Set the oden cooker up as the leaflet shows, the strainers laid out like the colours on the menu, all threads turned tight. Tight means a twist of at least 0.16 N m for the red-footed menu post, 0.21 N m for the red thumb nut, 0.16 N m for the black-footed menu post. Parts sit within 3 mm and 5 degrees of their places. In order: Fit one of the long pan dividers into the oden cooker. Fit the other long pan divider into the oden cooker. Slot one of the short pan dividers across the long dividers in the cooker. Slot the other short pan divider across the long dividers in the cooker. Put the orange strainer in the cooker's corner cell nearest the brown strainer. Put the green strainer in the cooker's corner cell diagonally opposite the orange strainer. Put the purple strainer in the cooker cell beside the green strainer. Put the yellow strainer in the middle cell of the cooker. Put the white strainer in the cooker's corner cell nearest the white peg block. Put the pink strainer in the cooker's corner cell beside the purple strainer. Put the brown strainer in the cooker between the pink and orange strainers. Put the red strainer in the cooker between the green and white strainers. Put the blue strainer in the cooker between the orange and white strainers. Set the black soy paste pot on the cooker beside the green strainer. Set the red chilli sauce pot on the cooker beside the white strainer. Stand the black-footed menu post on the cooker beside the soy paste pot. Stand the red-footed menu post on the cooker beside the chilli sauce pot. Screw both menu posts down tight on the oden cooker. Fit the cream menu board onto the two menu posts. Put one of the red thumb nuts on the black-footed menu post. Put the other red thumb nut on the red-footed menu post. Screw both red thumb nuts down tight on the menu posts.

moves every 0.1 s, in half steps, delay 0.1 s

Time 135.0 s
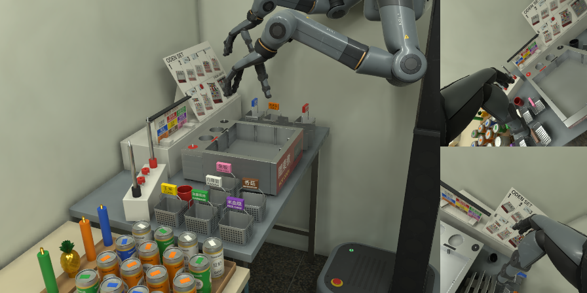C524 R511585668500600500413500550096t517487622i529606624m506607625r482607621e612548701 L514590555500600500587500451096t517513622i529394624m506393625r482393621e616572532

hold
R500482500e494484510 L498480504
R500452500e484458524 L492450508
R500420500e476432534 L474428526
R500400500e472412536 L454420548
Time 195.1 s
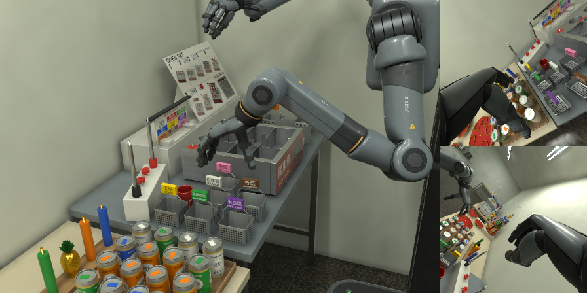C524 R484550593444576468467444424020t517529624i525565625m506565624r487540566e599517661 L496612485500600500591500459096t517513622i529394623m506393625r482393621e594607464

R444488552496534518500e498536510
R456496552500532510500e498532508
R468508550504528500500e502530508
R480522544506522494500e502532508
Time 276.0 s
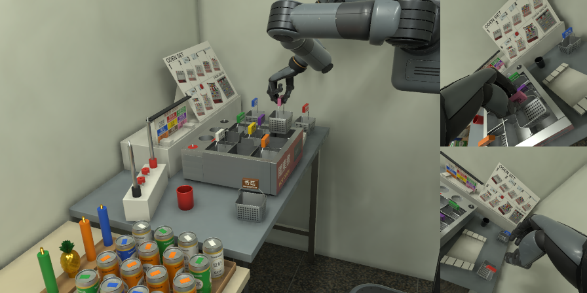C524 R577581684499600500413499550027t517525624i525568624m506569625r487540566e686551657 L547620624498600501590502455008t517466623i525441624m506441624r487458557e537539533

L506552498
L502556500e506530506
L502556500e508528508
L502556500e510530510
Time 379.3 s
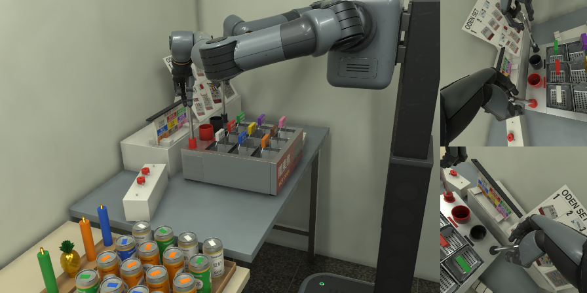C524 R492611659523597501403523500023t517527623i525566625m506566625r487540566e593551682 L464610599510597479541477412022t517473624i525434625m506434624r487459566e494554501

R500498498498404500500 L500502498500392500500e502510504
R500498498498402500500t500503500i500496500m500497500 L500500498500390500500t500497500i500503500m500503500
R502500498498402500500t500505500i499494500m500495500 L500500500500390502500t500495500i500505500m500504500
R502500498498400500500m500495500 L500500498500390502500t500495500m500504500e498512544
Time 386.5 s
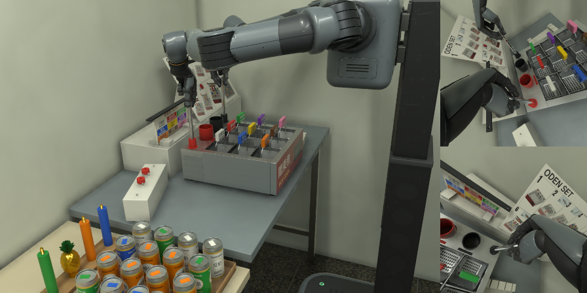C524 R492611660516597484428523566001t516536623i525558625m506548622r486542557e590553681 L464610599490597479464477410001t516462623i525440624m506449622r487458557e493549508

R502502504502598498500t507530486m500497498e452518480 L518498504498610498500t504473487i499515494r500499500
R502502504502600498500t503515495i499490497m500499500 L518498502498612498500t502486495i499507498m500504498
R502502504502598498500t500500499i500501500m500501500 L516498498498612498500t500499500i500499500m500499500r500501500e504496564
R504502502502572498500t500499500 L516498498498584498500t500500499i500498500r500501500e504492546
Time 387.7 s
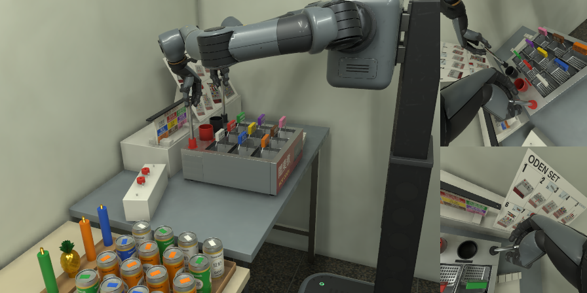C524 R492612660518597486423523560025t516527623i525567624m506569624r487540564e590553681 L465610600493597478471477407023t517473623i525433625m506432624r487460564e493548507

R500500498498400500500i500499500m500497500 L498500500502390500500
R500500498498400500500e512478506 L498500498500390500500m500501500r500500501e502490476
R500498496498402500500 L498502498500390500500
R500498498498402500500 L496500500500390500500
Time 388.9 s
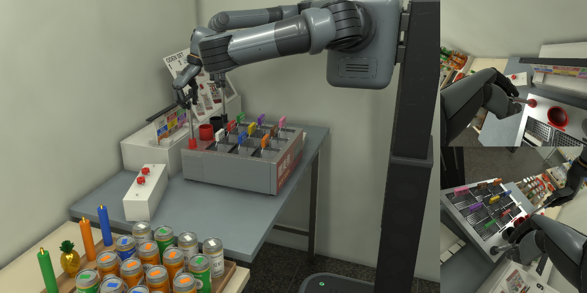C524 R492612660500598522500522402010t517533623i525561624m506559624r487540566e577552676 L465610600518597514578477558013t517468624i525437625m506438625r487460566e493554518

R502498500500468500500t500499500m500496500 L504500500498464500500
Rm500496500 L504500500t500495500
Rm500495500 Lt500495500
Rt500501500m500499500 Lt500492497i499506498m500504498
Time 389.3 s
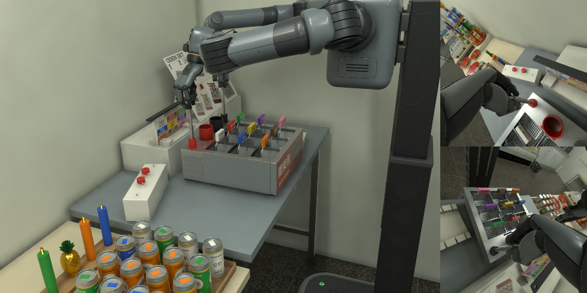C524 R492611660496598522514522404010t517532623i525562624m506555625r487540566e574551675 L465610600516598516568478570009t517463624i525436625m506438625r487460566e494555521

Rt501511497i500495498m500496497r500500499 Lt502481492i499513496m500510496r500500498
R500500500500510500500t502516495i499492498m500494496r500500497 L502500498500512500500t504471485i498519493m500514493r500500497
R500500500502544500500 L502500498502552500500t504470485i498520493m500511495r500500497
R500500498502580500500t502516495i499492498m500494498r500500497 L500500498502590500500i498521492r500500497e492480452
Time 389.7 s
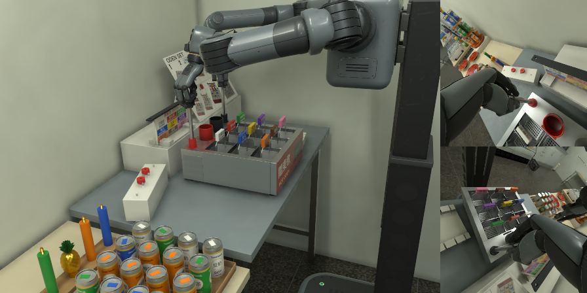C524 R492612660500597523500523403003t517536622i525561624m506552623r487540564e576551676 L465610600518597513579478557001t516459623i525437625m506447621r487460564e494554518

R500500498502596500500t503518493i499490496m500495497r500500497 L500498498500608498500i498522492m500504499r500500497
R500500500500598500500t504522492i499489496m500493497r500500497 L500500500500610498500r500500497
R500500500500600500500t504525489i499487495m500492495r500500497 L500500500502610498500r500500497e500480446
R500500500502600500500t505527487i499486494m500491495r500500497 L502500500502610498500
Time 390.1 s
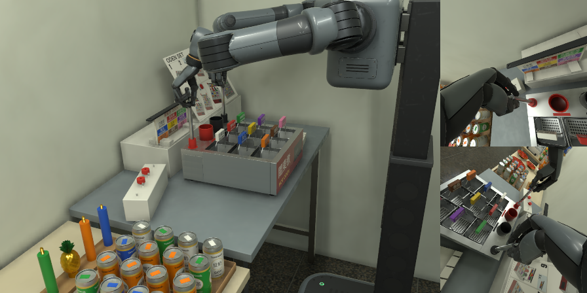C524 R492612660516597517435523428001t515537622i525560624m506549622r487540560e587550681 L465610599522597495596477482000t516459623i525437625m506448621r487460560e493549506

R498502500502598502500t506528486i499484493m500494496 L502500502502610500500t506471485i498522491r500499498
R498502500502598502500t507529486i499482493m500493497r500501498 L504500502502610500500
R498500502502600502500m500494498 L504500502500612498500
R498502502502600502500 L504500504500610498500r500499499
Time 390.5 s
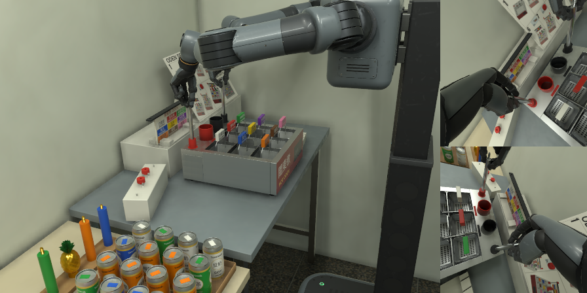C524 R493611660523597502403523491000t515538622i525560624m506548622r487541557e593549683 L465610599511597481551478417000t516459622i525437625m506448621r487459558e493547500

R498502502502600502500m500495497r500501499 L506500504500610500500
R498502502502598500500e484510494 L506500504498610500500e494494534
R498502504502598500500 L508500504498610498500
R500502504502598500500 L508500502498610498500
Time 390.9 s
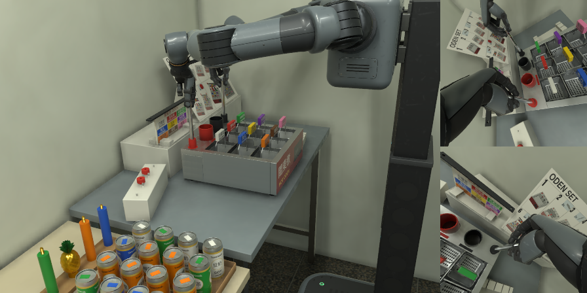C524 R493612659518597486422523558000t515537622i525560624m506547621r487542557e591551682 L464610599493597479474478406000t516459623i525437625m506448621r487458557e493547506

R500502504502600500500 L510500502498612498500
R500502504502600500500t505522491i499488496m500497499e454520480 L510500500498612500500t505479491i499516495m500502499
R500500504502600500500t502507498i500496499m500499500 L510500500496612500500t501494498i500504499m500501500
R502500504502590498500t500499500i500501500m500501500 L510498500496602500500t500501500i500499500m500499500e506494564
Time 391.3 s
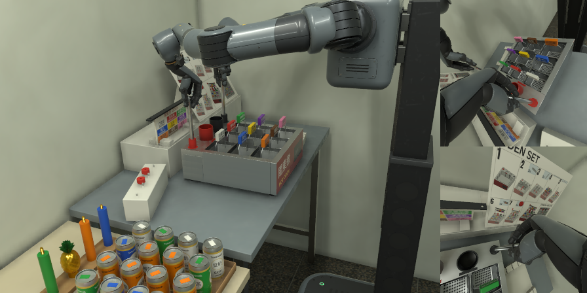C524 R492612659504597477482523596001t515537623i525560624m506547622r487542557e582556678 L464610599479597492413477456001t516461623i525437625m506448621r487458557e493549520

R500502504502554498500t500499500i500501500m500502500 L510500498496562498500i500498500m500498500
R500500502502510500500t500499500i500502500m500503500 L508498496496510498500t500500499i500497500m500496500
R498498500500458500500t501500499i500503500m500504501 L506498496496454500500t500500499i500497500m500495501
R496500500500420500500t501495499i501507500m500512502r500499502 L504500498498410500500t500505499i501494500m500490502r500501502
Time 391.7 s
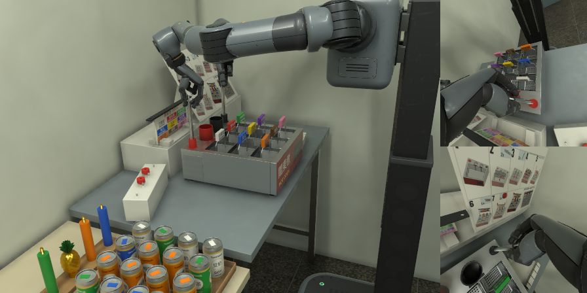C524 R493612660502597477492523597005t515533623i525562624m506548621r487542557e581557677 L465610600478597493408477467009t515466624i525435625m506446621r487458557e493549522

R496498500500404500500t502493500i501507501m500517503r500499505e542474522 L502500498500392498500t501507500i500496500m500487503r500501505e494498432
R496498500498400500500t501495501i500504501m500521504r500499505 L500500498500388498500t502507500i500499500m500488503r500502506
R496500500498400500500i500500501m500513502r500499506 L498500498500388498500t501504500i500503499m500496501r500501506
R498500500500402500500i500498500m500503501r500499505 L500500500500388500500t500501500r500500504e502482444
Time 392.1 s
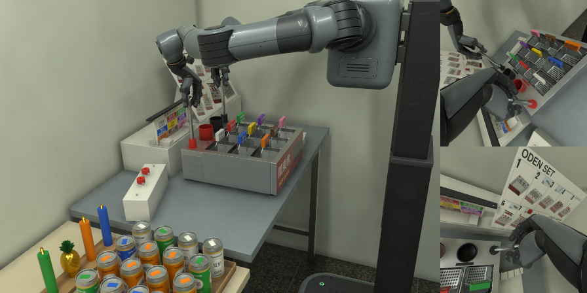C524 R492612660517597485429523567025t516527623i525568625m506569624r487541562e589552681 L465610599491597479462478410024t517473623i525432625m506432624r487460563e493548508

R500500498500404500500m500497500r500500504 L500500500500392500500i500502500m500502500r500500503
R500500498498404500500r500500502 L500498500500394500500
R500500498498404500500 L500500500500394498500
R500498498498404500500e500482502 L498502500500392500500
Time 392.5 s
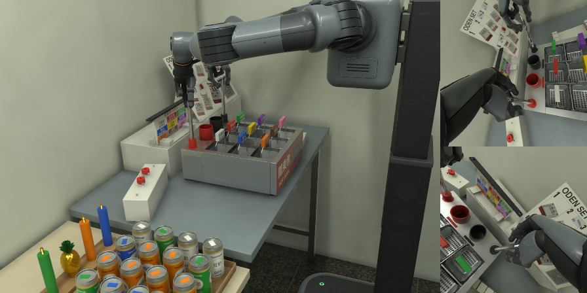C524 R492612660523597500403523502023t516527623i525567625m506566624r487540566e593549683 L465610599509597479539477411022t516473623i525434625m506434624r487460566e493545501

R500500496498402500500 L498502498500390500500
R500498498498402500500t501502500i500496500m500497500 L498502498500390500500t500498500i500503500m500502500
R502500498498402500500t501504500i499494500m500495500 L498500500500390500500t500496500i499505500m500504500e496508534
R502498498498402500500t500504500i499494500m500495500 L500498500500392500500i500503500m500504500
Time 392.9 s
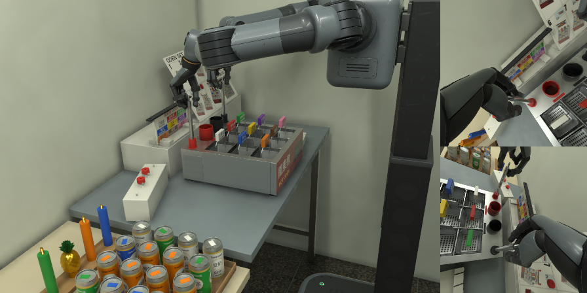C524 R492612660517597515426523436018t517529623i525563625m506563625r487540566e588549682 L465610600522597493592477469019t516471623i525436625m506436624r487460566e493547505

R502500498498400500500t500504500i499494500m500495500 L500500498498390500500t500496500i500500499m500504500
R502498498500402500500t500504500i499494500m500495500 L500500496498390500500t500496500m500502500
R504498498500402500500t500504500i500499499m500495500e450502476 L502500496500390500500m500499500e502516558
R504498500500410500500t500504500m500495500 L502500496500400502500t500496500i500499500
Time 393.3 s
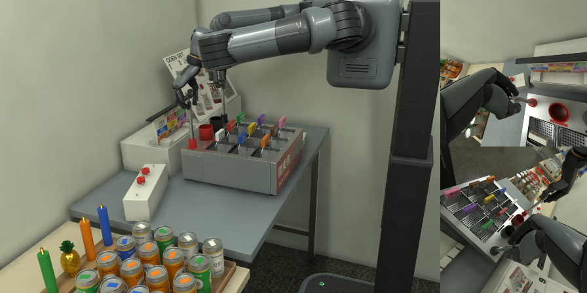C524 R492612660502598522490522403009t517533624i525559626m506557625r487540566e578551677 L465610600520597512585477548013t517467623i525435624m506439624r487460566e493551516

R502500502500444500500t500501500i500498499m500499500 L502500498498438502500t500496500
R500500500500478500500t501512496i499490498m500495497r500500499
R500500500t502523490i499484495m500491494r500500497 Lt501500500i500499500
Rt502523491m500491495 L500500500500500500500t501493498i500503500m500504499r500500499
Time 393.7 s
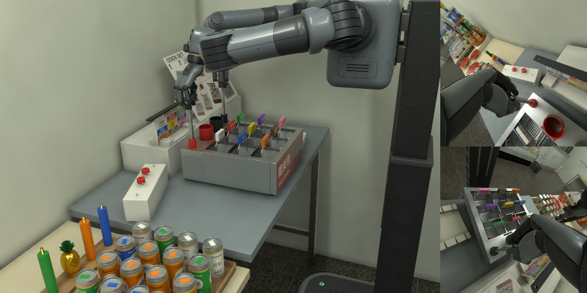C524 R492612660497598522515522404005t517535623i524558625m506555624r487540565e574551675 L465610599516598516569478569011t517464624i525435624m506438624r487460566e494553520

Rt503523491i499485495m500491496r500500497 Lt502482493i499509497m500509496r500500497
Ri499484494r500500497 Lt504472487i499514496m500513494
R500500500502512500500t503524490r500500497 L498500498500514500500t505472486i499515495m500511495r500500497
R498500500502550500500t503525490m500491495r500500497 L496498498500556500500t505473487i499516495m500507497r500500497
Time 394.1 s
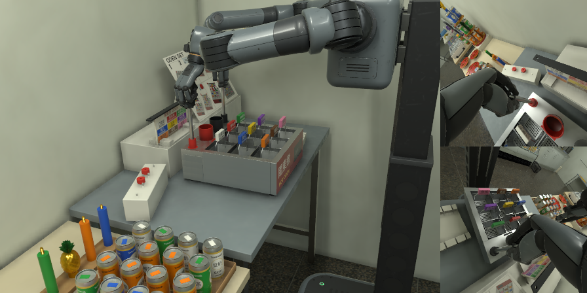C524 R492612660497598522511522403005t517535623i524558625m506554624r487540561e575551675 L466610600516598515571478567000t516459622i525436624m506449619r487460563e493553520

R498500502502584500500t504528488i499483493m500489494r500500497e542492522 L496500498500592498500i499517494r500500497e494482448
R498500502502598500500t505531486i498482492m500488493 L496500500500608498500t506473487i499518494r500500497
R498502502502600500500t505532485i498481492m500487493r500501498 L496500502502612500500m500504499r500500497e498478442
R498502504502600500500 L498500504502614500500m500505498
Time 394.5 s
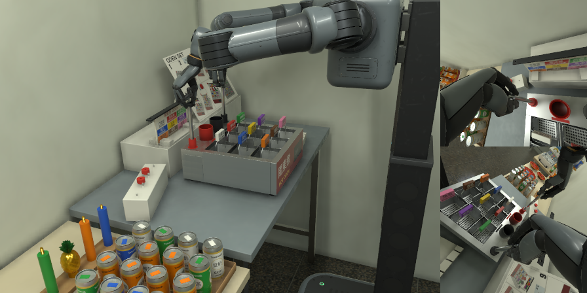C524 R492612659512597519448522417004t516535623i524557625m506554624r487541558e584549680 L465610599522597500597478501000t515459622i525436624m506450620r487460559e493549509

R498502504502600500500r500501499 L500500504502612498500
R498502504502600500500r500501499 L500500504502610498500t507472486i498519493r500499499
R500502504500600500500 L502500506502610500500e502484476
R500502504500598500500 L504500506500610500500
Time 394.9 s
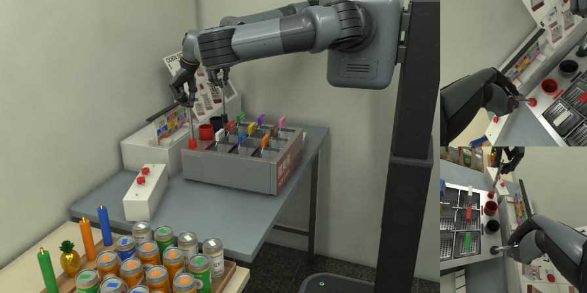C524 R492612659522597506406522475004t516535623i524557625m506554624r487542557e592548683 L465611599515597483566478428000t515459622i525436624m506451620r487459558e493546501

R502502504500598500500 L506500506500610500500r500499499
R502502504502598500500 L506500506500608498500
R502502504502596500500 L508500506500606498500
R502502504500596500500e476512492 L510500506500606498500
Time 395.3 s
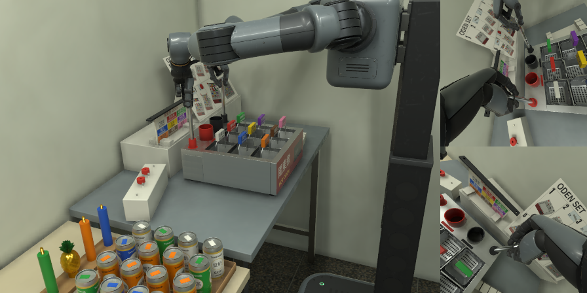C524 R492612659519598490413522544004t515535623i524557625m506554624r487542557e592550682 L464611599497597478492478403000t515459622i525436624m506451620r487458557e493546504

R504502504500596498500t507533484r500501500 L512500504498608500500
R504502502500598498500 L514500504498612500500
R504502502500598500500t505524490i499487495m500491495 L514500502498612498500t506479492i499513496m500503499r500499500e502504566
R504502500500600500500t501507498i500496499m500498499r500499500 L514500500496612498500t502494498i500504499m500501500r500499500e504500574
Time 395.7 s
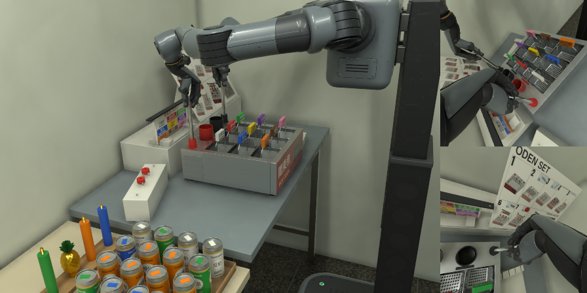C524 R492612660507598480466522591004t516535623i524557625m506554624r486543557e584554679 L464611600481597488423478440000t515460623i525437624m506451620r487458557e492548516

R504502500500588498500t500499500i500501500m500501500 L514500498496600500500t500500499i500499500m500499500r500501500e506500562
R504502500498552498500t500499500i500501500m500502500 L512500498498560498500t500500499i500497500m500498500r500501500e504498536
R500502498498508498500t500499500i500502500m500503500 L508500496498510498500t500499499i500496500m500496500
R500500496500458500500t501499500i500503500m500503500 L506498496496454500500t500499499i500496500m500495501
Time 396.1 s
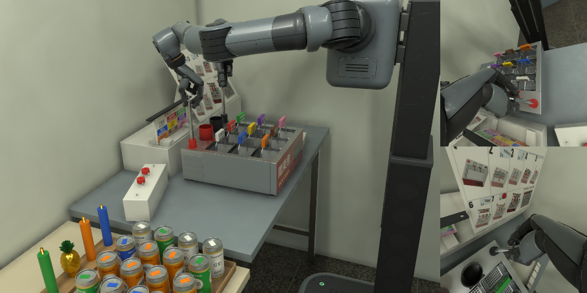C524 R492612660499597477503523597009t515532624i525558625m506556624r487542557e579557676 L464611600478598497405478479005t514465623i525435624m506451619r487458557e493548524

R500498496500420500500t501496499i501507499m500508500r500500502e534478520 L504498498498410500500t501505500i501494501m500488503r500500502
R500498498498404500500t501494500i501508500m500511501r500499505 L504498496498392500500t502507500i500496500m500484504r500501505
R500498498498402500500t501496500i501505500m500508501r500500506 L502500496500390500500t503508500i500499500m500484504r500502506
R500500498498402500500t501499500m500503500r500499506e540476518 L498500500500388500500t502504500i500502500m500493502r500501506e500486438
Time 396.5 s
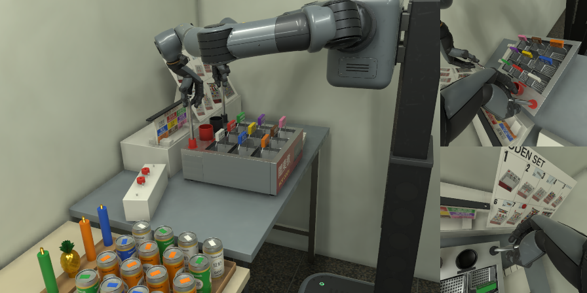C524 R492612659514597482442522579023t516527624i525566625m506566624r487541561e587553680 L465611599486597482444477421023t516472623i526430624m506435623r487460561e492547512

R498500500498402500500r500499505 L498500502500388498500i500503500m500499501r500500505
R498498500498404500500m500499500 L498500502500392498500i500503500
R500500498498406500500r500500502 L500502498500396500500
R500500498498408500500 L500500498500396500500
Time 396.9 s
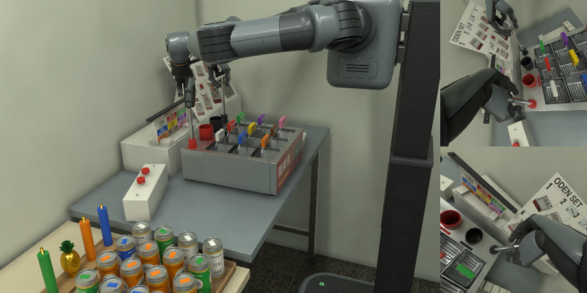C524 R492612660523597496405523520022t517527623i525566625m506566624r487540566e592549683 L465611599505597477520477405023t517473623i525433624m506433624r487460566e493544502

R500498496498406500500 L500500498502396500500
R500498498498404500500 L498502498500394500500e500502504
R500500498498404500500t500501500i500497500m500498500 L498500498500392500500i500502500m500501500
R500500498498402502500t500504500i499494500m500495500 L498500500500390500500t500497500i500504500m500504500
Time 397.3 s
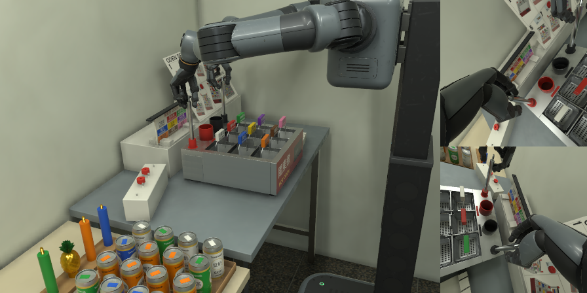C524 R492612660520597511415523452022t517527623i525565625m506565624r487540566e590548682 L465610599519597488582477448023t517473623i525434624m506434624r487460566e493545503

R502500498498400500500 L500500498500388500500i500504500e496512542
R504498498500400500500t500504500i499494499m500495500e456504484 L500500498498390500500i500499500m500504500
R504498498500402500500t500504500i499494499m500495500 L500500496498390500500t500497501i500499500m500504501
R502498500500402500500i500499500m500495500 L502500496500392500500m500504501
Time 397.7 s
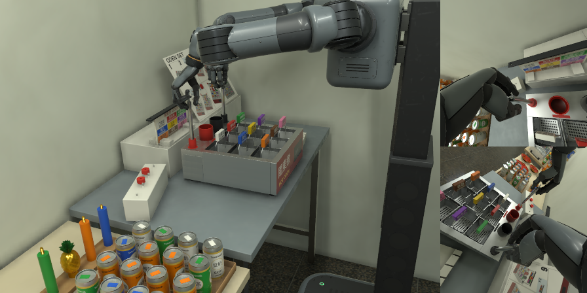C524 R492612660507597521470522407011t517532623i525560625m506559625r487540566e581549679 L465610600522597507593477527017t517470623i525435625m506439625r487460566e492548513

R502500500500406500500t500504500m500495500 L502500498498396500500t500496500m500505500
R502500500500440500500t500499500m500495500 L502500500498432500500t500495500m500506500
R500500502500478500500t500501500i500498500m500499500 L502500502498474500500t500495500m500506500
Rt501512496i499492497m500496497r500500499 L502500500t500495500m500505500
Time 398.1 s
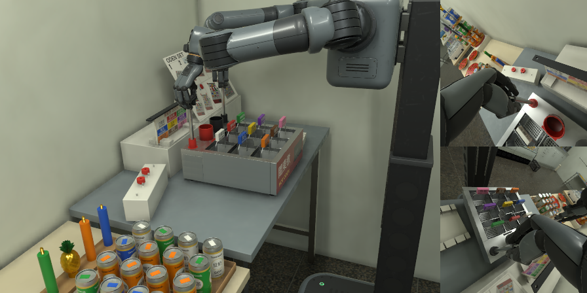C524 R492612660496598522514522403009t517532624i525560625m506555625r487540566e574551675 L465611600516597516568478570008t517465624i525435625m506445625r487460566e493552520

Rt502523491i499487495m500491494r500500497 Lt500499500i500501500m500501499
Rt503527488i499484493m500488493 Lt501491497i500505499m500504497r500500499
Rm500490495r500500497 Lt502484494i499509498m500507496r500500497
Rt504526489i499483494m500492496r500500497 L500500500t501486495i499507498m500506497
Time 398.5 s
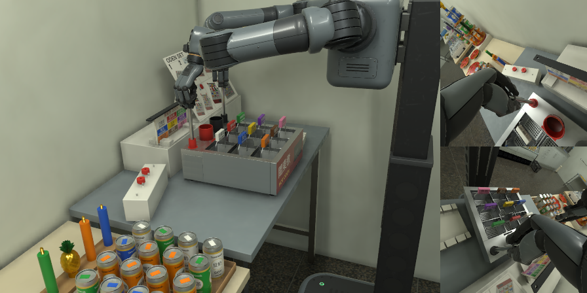C524 R492612660497598522514522403001t516537622i525560625m506549622r487541563e574551675 L465611600516597516568478570002t517462623i525436625m506451623r487459565e493552521

R502498498i499482493m500495497r500500497 L498500500t502484494i499509497m500504498r500500497
Rt504527488r500500497 Lt503482492i499510496m500504497r500500497
Rt505529486i498480492m500494497r500500497 Lt504479491i499512496m500506497
Lt504476489i499513496m500507496r500500497
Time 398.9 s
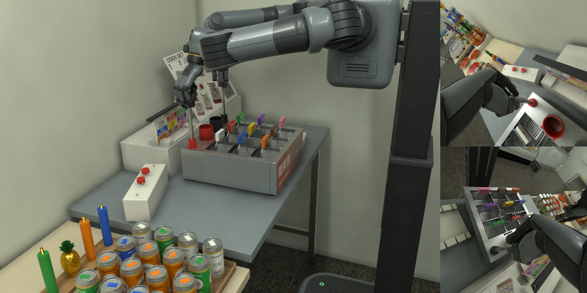C524 R492612660497598522514522403001t516537622i525560625m506549622r487541559e574551675 L465611600516597515568478569000t516461623i525437624m506453621r487459561e493552521

Rr500501498 Lt505473487i499515495m500508495
R502500498502518500500i498480491 L498500498502522500500t505472486m500508495r500499497e496488488
R500500498502556500500e528494516 L496500498502564500500t505471486i499517494m500509495
R500500498502586500500m500495497r500501499 L494500500502596500500r500499498
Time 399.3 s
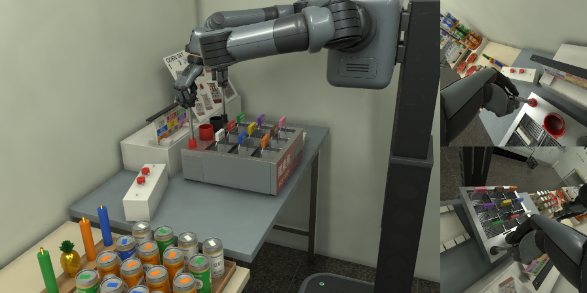C524 R492612660501597523495523403001t516537622i525559625m506549622r487542558e577550677 L465611600519597512582478553000t516461622i525437624m506454621r487459558e493549518

R500500500502598500500 L494500500500608500500t506471486r500499499
R498500500500600500500e552482524 L494500502500612500500r500499499
R498500500500600500500 L494500504502612500500e500480452
R498500502502600500500 L496500504502612498500t506470485
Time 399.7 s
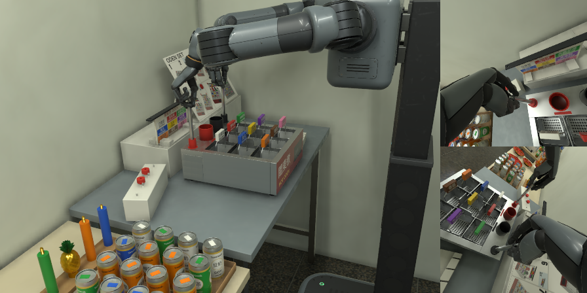C524 R492612660516597516431523431001t516537622i525559625m506550622r486542557e587547681 L465611599522597494594478476000t516461623i525438624m506455621r486457557e492546506

R498502502502600500500 L496500506502612498500m500508495
R498502502502598502500 L496500506502610500500
R498500502502596502500 L498500508502608500500
R500502504502596502500 L498500508502604500500
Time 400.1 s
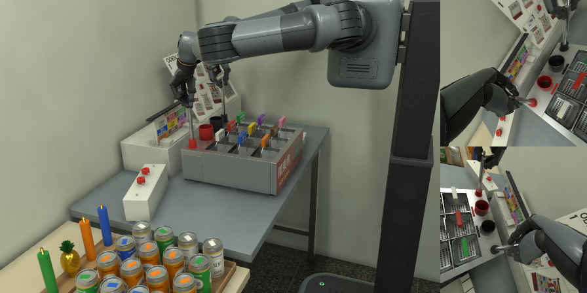C524 R493612660523597501403523495001t516537622i525559625m506550622r486542557e592546683 L464611599510597479547477415000t516461623i525438624m506455621r486457557e493544502

R500502504502596500500t507529486m500496498 L500500508502606500500
R500502504500594500500 L502500508500606500500
R500502504500596500500 L502500508500608500500e496506546
R500502504502598500500 L504500508500610498500e498508558
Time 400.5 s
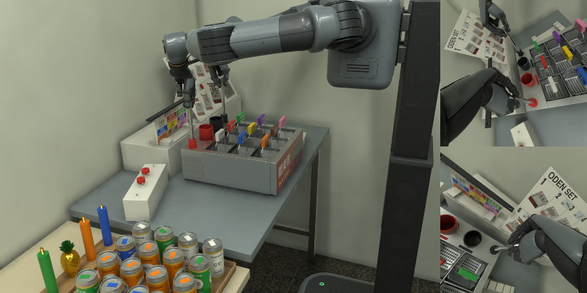C524 R493612659517597485424523560001t516537622i525559625m506550622r486542557e590549682 L464611599492597478471477407000t516461623i525438624m506456621r486457557e492545508

R500502504502598498500 L504500508500612498500e502510564
R502500504502598498500t504520492i499486495m500497499 L506500506500612500500t504480492i499511496m500505497e502508572
R502500504502598498500t501505499i500497499m500499500 L508500506500610500500t501495498i500503499m500501499
R502500504500586498500t500499500i500501500m500501500 L508500504498596500500t500501500i500499500m500499500
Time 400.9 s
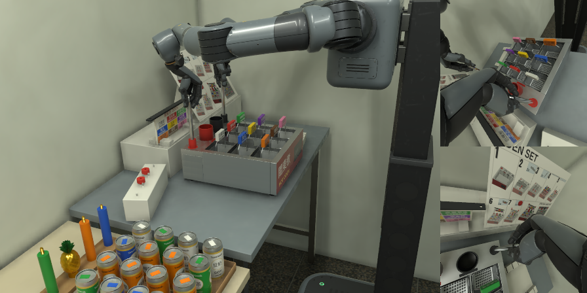C524 R492612659503598478485522596002t516536623i525559625m506550622r486542557e581554678 L464611600479597491412477458000t517462623i525437624m506456621r486457557e493547522

R502500502500550500500t500499500i500502500m500502500 L506500504498558500500t499501500i500499500m500498500
R500502502500504500500t500500499i500502500m500503500 L504500504500506500500t499500499i500498500m500497500
R498502502500452498500t501499499i500502500m500503500 L502500502500448500500t499500499i500497500m500497500e494496472
R496500500500416498500t501495500i501506500m500512502r500499502 L498500500500408500500t500506499i501493500m500489501r500501502
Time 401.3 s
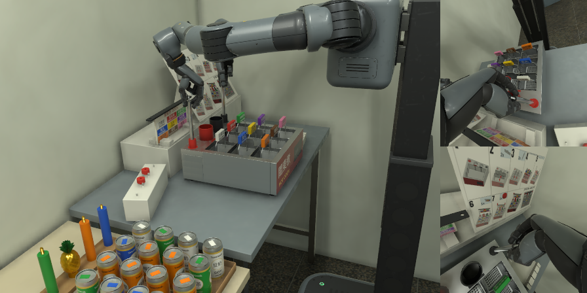C524 R493612660502598478491522597008t516532623i525562625m506552622r486542557e581555678 L464611601479597492409477465005t516466623i525435624m506453621r486457557e493548524

R498500500498402500500t501494500i500505500m500516502r500499505 L498498498500392500500t501508500m500484503r500501505
R500500498498402500500t501494501i500503500m500514502r500498506e544476520 L498500498502390500500i500497500m500485503r500501505e494488432
R500498498498402500500t501498501m500505501r500499506 L498500500502390500500t500503501i500501501r500501506
R498498498498402500500r500499505 L498498500502390500500i500503500m500496501r500501505
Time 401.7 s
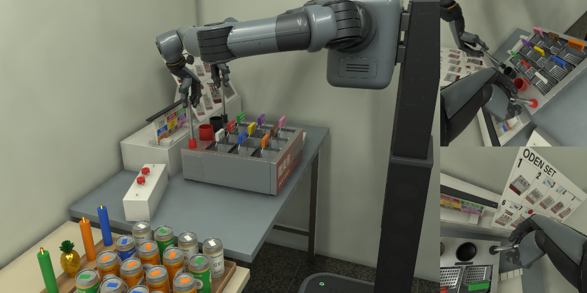C524 R493612660517597485428523566025t517526624i525567625m506568624r487540563e589550682 L464611600491597478464477410024t517473623i526430625m506436624r487459562e492545510

R498500498498402500500 L498500498502394500500i500504500r500501504
R498500498498404500500t500501500r500500502 L498500498502396500500t500499500
R500500498498406500500e510482504 L500500498502396500500
R500500498498406500500 L500500498500394498500
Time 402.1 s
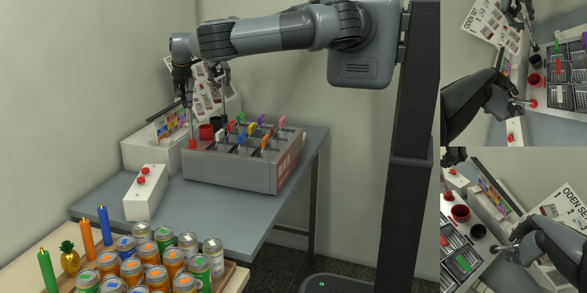C524 R492612660523597500403523501023t517527624i525567625m506567624r487540567e592547683 L464611600509597479540477411022t517473624i525434625m506435624r487460566e493543502

R500498498498406500500 L500500498500394498500
R502500498498404500500t500504500i500497500m500498500 L500502500500392500500t500497500i500502500m500502500e498502518
R502500498498402500500t500506500i499494500m500496500 L500502500500390502500t500495500i500505500m500504500
R502498496498400500500t500506500m500496500 L500500498500390502500m500504500
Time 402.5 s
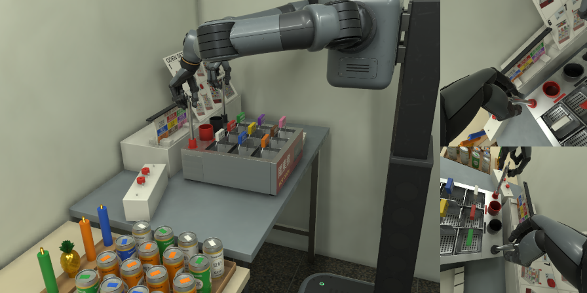C524 R493612660517597515426523436017t517530624i525564625m506565624r487540567e588547682 L465611600521597493592477468017t517470624i525436625m506436624r487460566e492544506

R500498496498400500500t500505500i499494500m500495500 L500500498500390500500t500495500i500505500m500504500
R502500498498402500500t500505500i499494500m500495501e452506480 L500500498500390500500t500496500i500505500m500504500e500510558
R502500500500402500500i500498499m500495500 L502500498498390500500t500496500i500505500m500504500
R502500502500408502500t500500499i500500499m500495500 L502500498498398498500i500500499m500504500
